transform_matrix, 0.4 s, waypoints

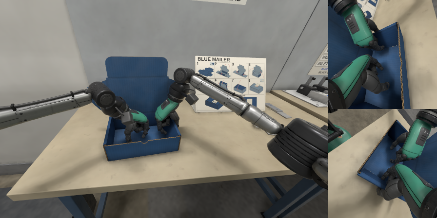R 599 -122 33, 2 -33 -94, -2 94 -34, 13, tips 15 29 124, 15 71 125, 7 43 73, -10 41 64, -21 40 58. L 581 11 20, -5 8 -100, -54 83 10, 26, tips 15 -18 124, 15 -75 125, 6 -43 74, -10 -40 66, -21 -39 60. Base. Camera 220 -15 378, 83 -16 -53, -16 -99 5
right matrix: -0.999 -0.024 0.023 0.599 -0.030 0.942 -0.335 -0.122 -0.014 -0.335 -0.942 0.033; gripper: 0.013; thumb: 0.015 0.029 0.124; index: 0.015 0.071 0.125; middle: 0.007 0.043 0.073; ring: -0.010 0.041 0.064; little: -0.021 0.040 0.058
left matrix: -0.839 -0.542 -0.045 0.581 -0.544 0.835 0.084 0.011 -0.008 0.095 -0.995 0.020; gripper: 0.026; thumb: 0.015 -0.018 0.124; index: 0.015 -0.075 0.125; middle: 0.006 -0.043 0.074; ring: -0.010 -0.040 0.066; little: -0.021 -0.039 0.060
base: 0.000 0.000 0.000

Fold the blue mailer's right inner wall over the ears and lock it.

right matrix: -1.000 -0.018 0.019 0.603 -0.025 0.905 -0.425 -0.126 -0.010 -0.426 -0.905 0.027; gripper: 0.000; thumb: 0.016 0.041 0.121; index: 0.017 0.055 0.121; middle: 0.007 0.044 0.069; ring: -0.010 0.041 0.061; little: -0.021 0.040 0.055
left matrix: -0.841 -0.536 -0.069 0.580 -0.541 0.834 0.112 0.012 -0.002 0.132 -0.991 0.004; gripper: 0.035; index: 0.015 -0.093 0.126; middle: 0.006 -0.044 0.074; ring: -0.010 -0.040 0.065; little: -0.021 -0.039 0.059
